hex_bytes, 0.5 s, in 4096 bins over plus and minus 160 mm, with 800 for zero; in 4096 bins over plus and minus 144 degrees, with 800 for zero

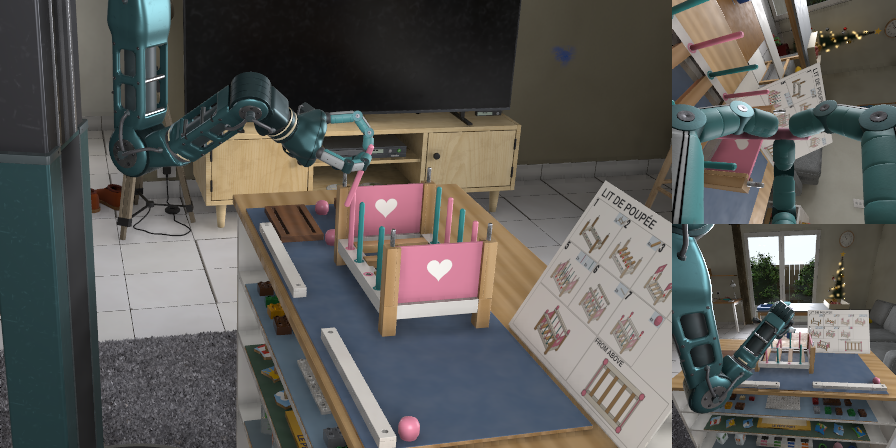R 82 515 1653, 96 27 7, 25 -69 -68, 12, tips 0 -14 135, 12 7 135, -13 7 136. Base. Camera 795, 1 36 93, 100 -4 0

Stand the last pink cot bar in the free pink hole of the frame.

4F561796677087A73FFFF800800800800800800800800800800800800
